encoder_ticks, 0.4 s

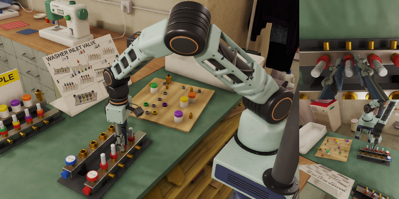R joints -64 45 -52 110 47 49 145, 449 189 81, 0 0 -100, -38 93 0, 24. Torso joints 437. Base. Camera -152 758 765, 54 -66 -52, -78 -63 -1
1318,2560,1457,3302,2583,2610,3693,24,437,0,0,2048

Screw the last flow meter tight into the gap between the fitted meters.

1319,2560,1457,3302,2583,2610,3693,40,437,0,0,2048
